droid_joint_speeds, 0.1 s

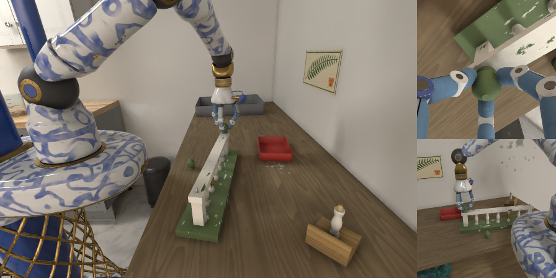R joints 4 53 57 98 -51 60 -123, 461 277 133, 0 0 -100, -97 -25 0, 24, tips 0 -20 146, 17 10 146, -18 9 145. Torso joints 581. Base. Camera 448 -472 391, -6 92 -38, 100 4 -6

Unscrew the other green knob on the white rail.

[-0.01, 0.02, -0.02, -0.08, 0.11, 0.06, 0.11, 0.94, 0.000, -0.060, 0.030, 0.060, 0.050, 0.040, -0.070, 0.030, 0.040, 0.000, 0.000, 0.000, 0.00]
